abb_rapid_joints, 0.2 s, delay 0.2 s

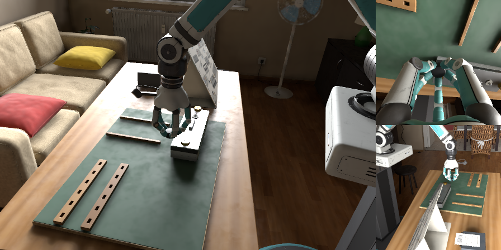R joints -9 35 105 0 40 131, 577 83 113, 0 0 -100, -53 -85 0, 25, tips 0 -21 146, 20 -7 147, 12 16 147, -12 16 146, -19 -6 147. Torso joints 738. Base. Camera 272 752 591, 30 -80 -53, -92 -38 5
MoveAbsJ [-8.9,35.0,105.4,0.4,39.6,130.6], vmax, fine, tool0;
g_MoveTo 25.0;
Set_thumb [0.0,-20.7,146.3];
Set_index [19.8,-6.6,147.0];
Set_middle [12.2,16.5,147.0];
Set_ring [-11.8,16.4,146.1];
Set_little [-19.3,-6.2,147.0];
Set_torso [738.4];
Set_base [0.0,0.0,0.0];

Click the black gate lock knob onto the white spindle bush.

MoveAbsJ [1.5,33.7,107.8,-0.3,38.4,124.5], vmax, fine, tool0;
g_MoveTo 10.5;
Set_thumb [0.0,-8.3,139.8];
Set_index [0.8,0.4,135.9];
Set_middle [0.7,0.1,136.5];
Set_ring [-2.5,3.0,137.2];
Set_little [0.2,-0.3,136.0];
Set_base [0.0,0.1,0.0];
